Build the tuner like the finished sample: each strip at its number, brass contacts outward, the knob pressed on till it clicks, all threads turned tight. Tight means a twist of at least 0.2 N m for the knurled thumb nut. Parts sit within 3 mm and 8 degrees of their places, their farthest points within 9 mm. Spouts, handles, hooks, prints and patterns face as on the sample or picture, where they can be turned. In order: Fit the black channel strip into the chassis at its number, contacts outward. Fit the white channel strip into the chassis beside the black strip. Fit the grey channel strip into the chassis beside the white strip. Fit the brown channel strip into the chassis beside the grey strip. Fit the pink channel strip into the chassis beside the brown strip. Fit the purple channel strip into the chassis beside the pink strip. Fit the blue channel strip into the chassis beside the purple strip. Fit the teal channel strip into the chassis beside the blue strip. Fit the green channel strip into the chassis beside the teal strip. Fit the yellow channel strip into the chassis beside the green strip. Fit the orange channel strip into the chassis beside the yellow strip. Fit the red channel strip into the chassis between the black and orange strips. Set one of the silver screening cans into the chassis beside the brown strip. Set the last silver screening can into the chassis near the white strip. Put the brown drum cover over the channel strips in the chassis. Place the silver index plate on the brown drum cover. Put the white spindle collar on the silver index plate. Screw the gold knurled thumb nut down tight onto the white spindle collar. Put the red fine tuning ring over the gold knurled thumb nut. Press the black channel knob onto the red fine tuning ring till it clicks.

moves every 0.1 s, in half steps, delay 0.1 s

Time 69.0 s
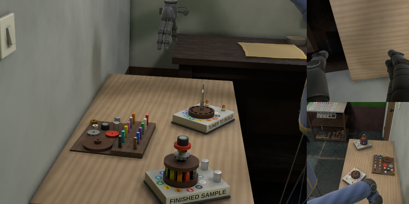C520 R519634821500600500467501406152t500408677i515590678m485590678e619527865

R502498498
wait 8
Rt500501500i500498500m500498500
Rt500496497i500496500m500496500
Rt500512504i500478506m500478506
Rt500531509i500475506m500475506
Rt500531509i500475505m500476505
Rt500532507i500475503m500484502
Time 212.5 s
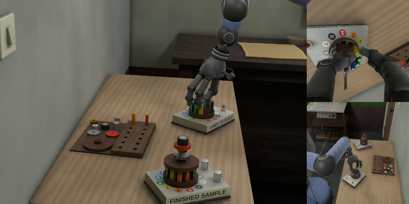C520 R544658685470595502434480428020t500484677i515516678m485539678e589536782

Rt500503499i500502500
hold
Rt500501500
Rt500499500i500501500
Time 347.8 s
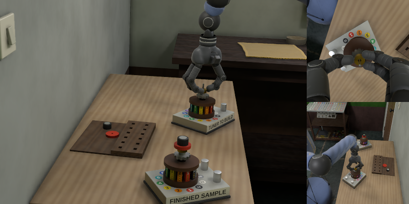C520 R548651694500600501405501468020t500479658i515519660m485524661e595531786

R500498502i500503500m500499500
R500498502500496500500
R498498504500472500500i500503500
R498498504500446500500i500503501
R498496502500424500500i500503501e504494500
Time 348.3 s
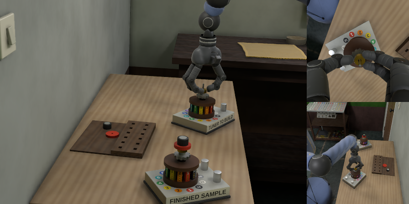C520 R548651694500600501408501460021t500478658i515520659m485524661e595531786

R500496502500412500500
R500496498500406500500e504488498
R500498498500406500500
R500498498500408500500i500499500e502492496
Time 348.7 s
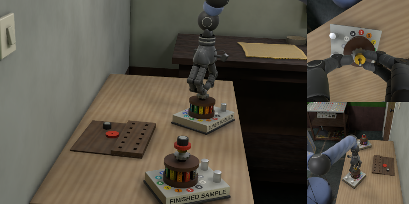C520 R548651695500600501450501414023t500478658i515523660m485524661e596529785

R500498498500408500500
R498496498500406500500t500499501m500499500e504488496
R498496498500406500500
R500496496500406500500e502488494
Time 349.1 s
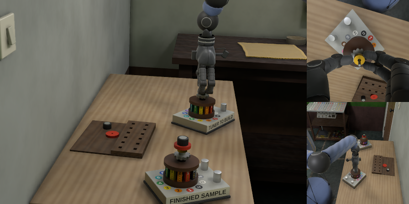C520 R547651695501600501518500402023t500478658i515522660m485523661e596526784

R500498496500412502500m500499499
R500498496500422502500e502490496
R500498498500444500500
R502496498500474500500
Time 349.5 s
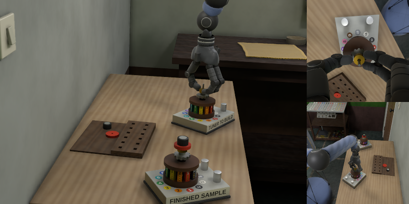C520 R547651695500600501574500433023t500477659i515522660m485522660e597523782

hold
R502496498500500500500
hold
hold
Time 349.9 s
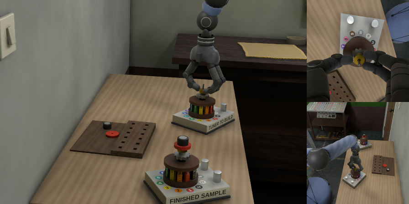C520 R547651695500600500582500443023t500477659i515522660m485522660e597523782

Rt500505500i500495500m500495500
hold
Ri500495500m500495500
Rt500501499i500498499m500498499
Rt500509494i500492495m500491495
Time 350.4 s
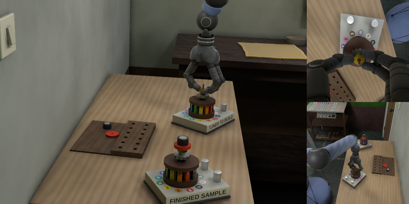C520 R547650694500600500582500442017t500480659i515519661m485520661e597523782

Rt500516489i500486492m500486492
R502498498500508500500t500519488i500484491m500483491
R502498498500528500500t500518490
R502498500502542502500i500484491
R502498498502546502500t500519489i500483491m500481490e498508504
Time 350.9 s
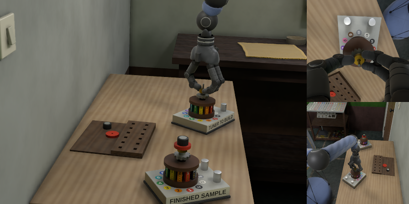C520 R547651695501600500574500432016t500481658i515518660m485521660e597524782

R500498498500540500500t500518489i500484491
R500498496500522500500
R498498496
hold
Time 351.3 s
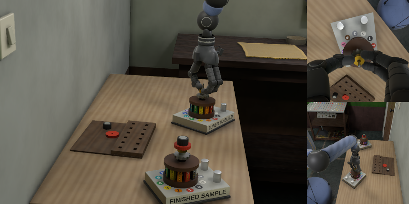C520 R547651695501600500557500418015t500481658i515515660m485521661e597525783

hold
R498498496502526502500
R500498498502550502500e498508504
R498498496500560500500
R498498496500558500500i500489492m500478488
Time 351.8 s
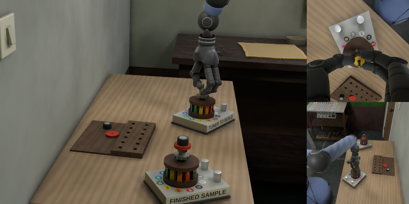C520 R548651695500600501542501409014t500482657i515514660m485522661e596525783

R496496496500536500500
R496496496500514500500
hold
hold
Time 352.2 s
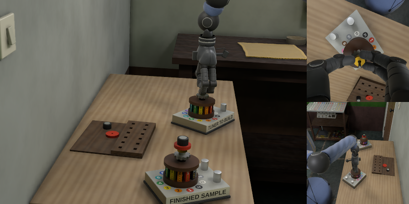C520 R548651695500600501517501401012t500482657i515512659m485521660e596527784

Rt500513493i500494496m500483492
Rt500504498i500498499m500494498
Rt500499500i500501500m500500501
Rt500498500i500503500m500501500
Rt500496500i500504500m500502500
Ri500504500m500503499
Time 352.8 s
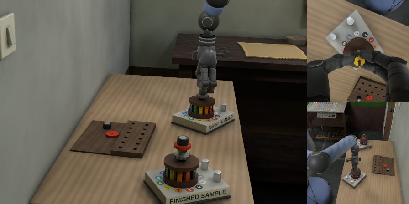C520 R548651695500600500517500401015t500480657i515513659m485524661e596527784

Rt500497500i500504500
Rt500499500
Ri500502500m500499500
R498496496500496500500i500502500m500497500e500494496
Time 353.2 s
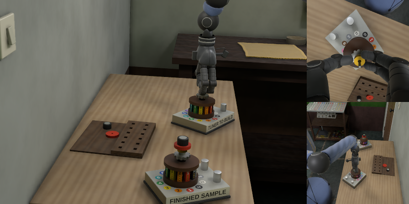C520 R547651695500600500516500401021t500478657i515516659m485526660e596527784

R498496496500490500500e500494496
R498496496500488500500
R498496498500488500500
hold
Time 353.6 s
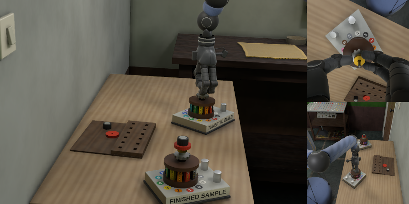C520 R547651695501600500522500402020t500478657i515517659m485524661e596526784

hold
Rt500504501i500502501
hold
Rt500504501i500501501
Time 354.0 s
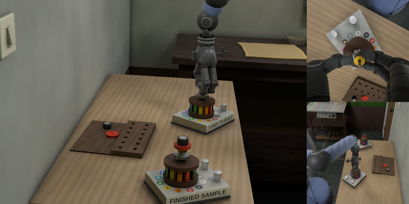C520 R547651695501600500525500403019t500479658i515518659m485524661e596526784

Rt500499500m500499499
Rt500505497i500494498m500492497
Rt500513492i500488494m500486493
R500496496500502500500t500518489i500484492m500483492
R500496498500524502500m500484492
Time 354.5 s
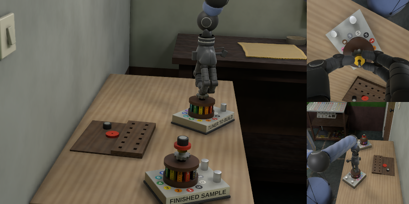C520 R547651695501600500525500403016t500481657i515517659m485522660e596526784

R502496498502546502500t500518489i500485492m500483491
R500496498502556500500t500518489i500485492m500482491e498510504
R500496498500556500500t500518489m500480490
R498496498500536500500i500487493
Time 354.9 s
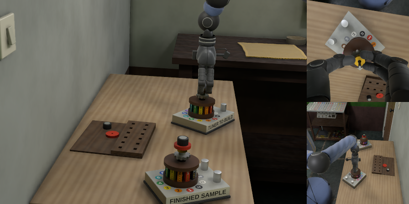C520 R548651695500600501498501400013t500483657i515514659m485522660e596527784

R498496498500514500500
hold
R496496498
Rt500513492i500491495m500485493
Rt500505498i500497499m500494498
Rt500499500i500501500m500501500
Rt500498500i500502500m500502500
Rt500496500i500504500m500503500
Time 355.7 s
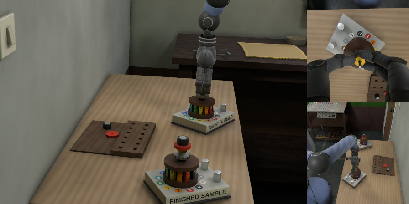C520 R548651695500600501483501402013t500483657i515513659m485524661e596528785

hold
R496496498500502500500i500504500
Ri500504501
R496496496500500500500i500504501
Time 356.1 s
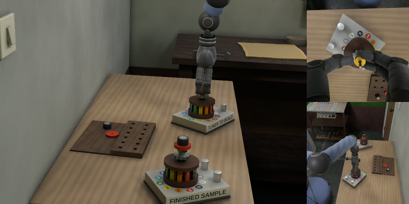C520 R548651695500600501482501402019t500479657i515514658m485526661e596528785

R496494496500496500500i500505501
R496494496500490500500
R496496496500488500500i500505501m500498500
R496496496500488500500i500505501e500496500
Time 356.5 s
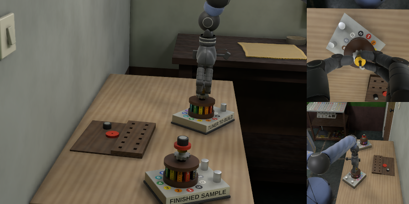C520 R548651695500600501487501401020t500479657i515515658m485526661e596528785

Rm500496500
R496494496500498500500i500505502
hold
hold
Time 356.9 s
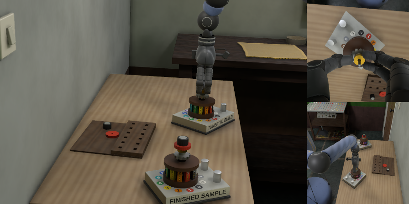C520 R547651695500600501492501400021t500478657i515520659m485523661e596527784

Ri500499500
hold
R504498500i500498500
Ri500497500
Ri500497499
Ri500496499
Ri500496498
Ri500496498m500500499
Rt500504501i500500501m500499499
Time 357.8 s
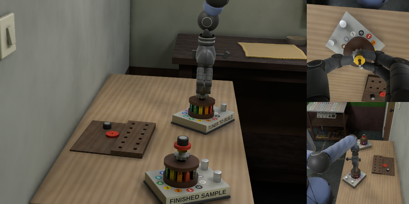C520 R547651695500600501491501400020t500478657i515519660m485523661e596527784

Ri500501500
hold
Rt500501499i500497498m500496498
Rt500508495i500490496m500490496
Rt500512493i500486494m500487494
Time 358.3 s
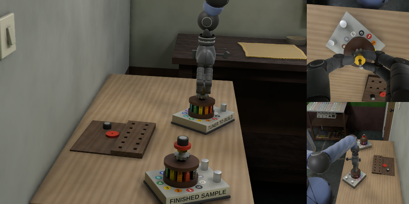C520 R547651695500600501491501400018t500481658i515520660m485523661e596527784

R502498498500512500500t500512493m500486494
R504498500500534500500t500514492i500486494m500485493
R504498500500548500500t500515491i500485493m500483492
R502498500500552500500t500516490i500485492m500482491e500508504
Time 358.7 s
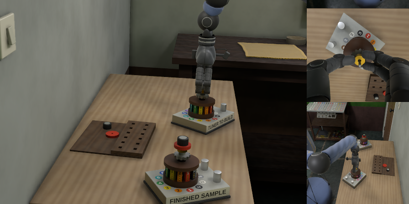C520 R548651695500600501480501402015t500482657i515518660m485523661e596528785

R500498500500542500500t500517490i500485492m500479490
R500498500502522500500m500479489
hold
R498498500500502500500
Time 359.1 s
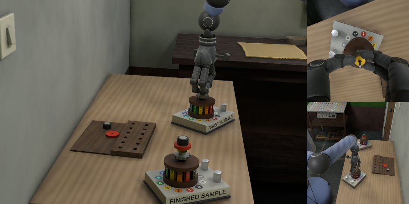C520 R548651694500600501454501411014t500483657i515515659m485523661e596529785

hold
Rt500509495i500493496m500488495
Rt500499500i500499500m500499500
Rt500498500i500502500m500501500
Rt500497500i500503500m500503500
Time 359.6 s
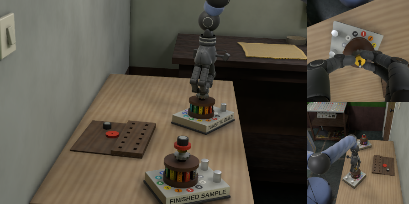C520 R548651694500600501454501411014t500483657i515515660m485523661e596529785

Rt500496500i500505500m500504500
Rt500496500i500505500m500504500
Ri500505501
Ri500505501m500501500
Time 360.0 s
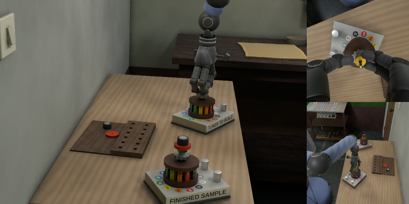C520 R548651695501600501454501411021t500479657i515517659m485527661e596529785

Ri500505502m500497500
Ri500505502
Ri500505502
Ri500506502
hold
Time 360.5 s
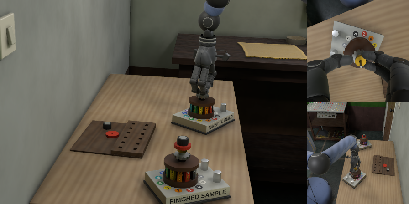C520 R548651695501600501454501411023t500477657i515518658m485526661e596529785

Rm500498499
Ri500503501
Rt500499500i500501500m500499500
Rt500498501m500499500
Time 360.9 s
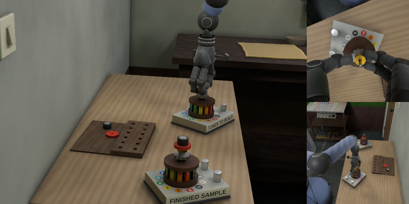C520 R548651695501600501453501411025t500477657i515524660m485525661e596529785

R502494496i500499499
Rm500499499
Rt500499501
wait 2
R500500498500482500500
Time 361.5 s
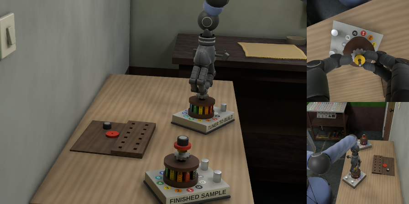C520 R548650695501600501453501411026t500475658i515524660m485524660e596529785

R496502498500462500500
R496502498500446500500e500498498
R498502498500436500500
R500502498500440502500
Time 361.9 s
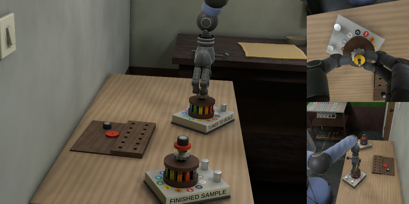C520 R547651695501600501477501403026t500475659i515524660m485524660e595528784

R502502498500454502500e500498500
R502500498500476500500
hold
R502498498
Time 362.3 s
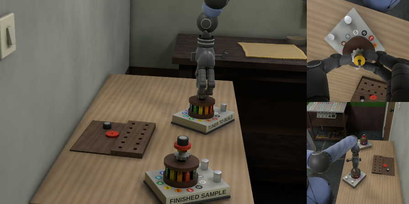C520 R547652695500600501511501401026t500475659i515524660m485524660e595527783

hold
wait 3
R500498498
hold
hold
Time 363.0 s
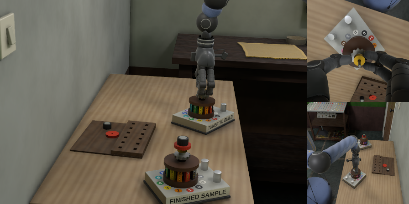C520 R546652695500600500511500401026t500475659i515524660m485524660e595527783

hold
Rt500505500i500496500m500495500
hold
Ri500496500m500495500
Rt500503500i500501500m500495500
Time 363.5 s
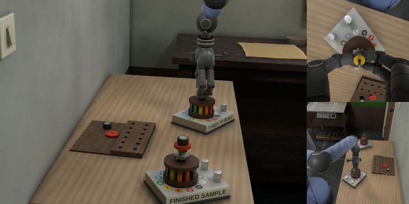C520 R546652695500600500511500401020t500478659i515522660m485521660e595527783

Rt500498500m500495500
Rt500502498i500497499m500497499
Rt500509494i500490496m500492495
Rt500515491i500486494m500489493
Rt500513493
Rt500511494i500490495m500491495
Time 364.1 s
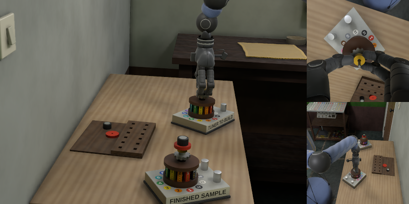C520 R546652694500600501511500401015t500481657i515520659m485517659e595527783

hold
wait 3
R502496498500506500500
R502496498500516500500
R502496500500530500500
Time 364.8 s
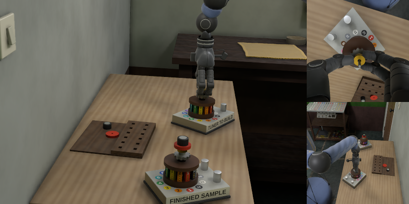C520 R546652695501600500508500400015t500481657i515520659m485517659e595527784

R504496500502542500500
R504496500502544500500t500512494i500488495m500489495e500506504
R502496498500536502500t500513494i500487495
R502496498500524502500t500515492i500487494m500487494
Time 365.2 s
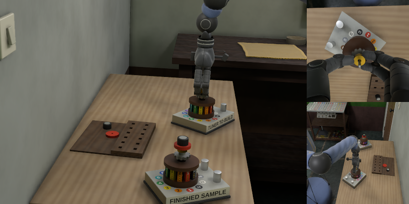C520 R547652695500600501479501402013t500482657i515519659m485516659e595529784

Rt500517491i500486493m500485493
Rt500517490i500485492m500484492
hold
hold
Rt500509496i500492497m500492497
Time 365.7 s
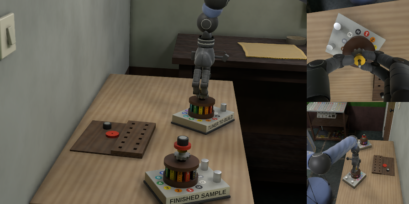C520 R547652695500600501473501404013t500482657i515518659m485516659e595529784

Rt500500501i500499500m500499500
Rt500498500i500501500m500501500
Rt500498499i500503499m500502499
Rt500497499i500504499m500503499
Rt500497500i500504500m500503500
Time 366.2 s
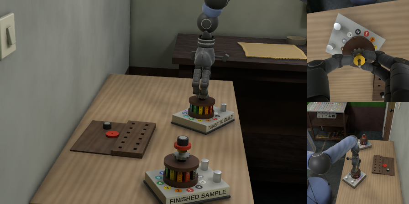C520 R547652695500600501473501404018t500479658i515521659m485518659e595529784

Rt500497500i500503500m500503500
hold
Ri500500501m500502500
Rm500502501
Rt500499501
hold
Rm500501500
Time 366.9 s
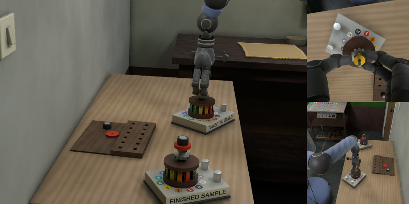C520 R547652695500600501472501404026t500475658i515524660m485523660e595529784

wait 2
R502486498t500492500i500508500m500509500
R502472498t500489501i500511500m500511500
R502454498
R502444498t500495500i500505500e518472500
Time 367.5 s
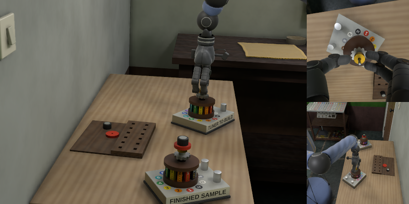C520 R547650695500600501472501404038t500469659i515529660m485529660e596528785

R496448496
R486460490
R464478478
R442492467500502498500
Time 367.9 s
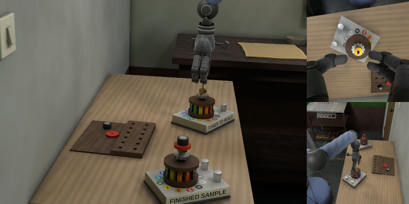C520 R545639694500600501472501404048t500464659i515534660m485534660e599522784

R419506457e449504441
R405518449500504500500e441510429
R399526447500504502500e439520425
R399532447500504504500e439528423
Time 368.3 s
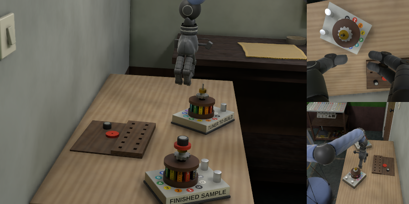C520 R528641686502600500470501405048t500464659i515534660m485534660e588522771

R399534447500504504500e441532423
R399538447500504504500e439538417
R399540447500504504500e443542415
R399542447500504504500e445546411
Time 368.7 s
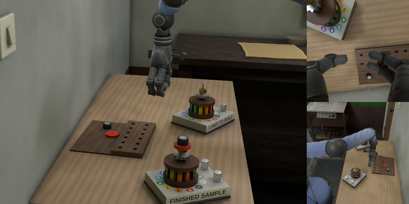C520 R505649675501600501467501405048t500464659i515534660m485534660e574528752

R399544449500504504500e449550407
R401546449500504504500e451554403
R407550451500504504500e455560401
R415552455
